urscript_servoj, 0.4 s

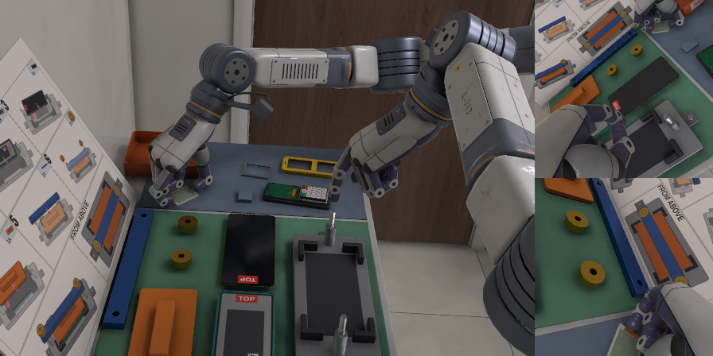R joints 68 21 -56 57 71 -64 -21, 725 -116 849, 0 0 -100, 69 72 0, 24, tips 16 19 106, 16 74 107, 6 43 73, -10 40 65, -21 39 59. L joints 96 32 -79 122 76 -99 88, 442 58 995, -19 0 -98, -98 0 19, 0, tips 33 -78 95, 29 -110 121, 5 -40 64, -10 -38 59, -22 -38 54. Torso joints 617. Camera 606 786 1497, -1 -83 -55, -100 -2 5
servoj([1.1860, 0.3723, -0.9807, 1.0019, 1.2440, -1.1124, -0.3581]) # right
rq_move(191) # right
set_thumb([0.016, 0.019, 0.106]) # right
set_index([0.016, 0.074, 0.107]) # right
set_middle([0.006, 0.043, 0.073]) # right
set_ring([-0.010, 0.040, 0.065]) # right
set_little([-0.021, 0.039, 0.059]) # right
servoj([1.6756, 0.5598, -1.3817, 2.1327, 1.3225, -1.7227, 1.5299]) # left
rq_move(255) # left
set_thumb([0.033, -0.078, 0.095]) # left
set_index([0.029, -0.110, 0.121]) # left
set_middle([0.005, -0.040, 0.064]) # left
set_ring([-0.010, -0.038, 0.059]) # left
set_little([-0.022, -0.038, 0.054]) # left
set_torso([0.617])

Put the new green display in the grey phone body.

servoj([1.1836, 0.4145, -0.9821, 1.1155, 1.2086, -1.1398, -0.2431]) # right
rq_move(231) # right
set_thumb([0.016, 0.028, 0.104]) # right
set_index([0.018, 0.064, 0.104]) # right
set_middle([0.006, 0.044, 0.068]) # right
set_ring([-0.010, 0.040, 0.061]) # right
set_little([-0.020, 0.040, 0.055]) # right
servoj([1.6761, 0.5590, -1.3815, 2.1333, 1.3228, -1.7235, 1.5313]) # left
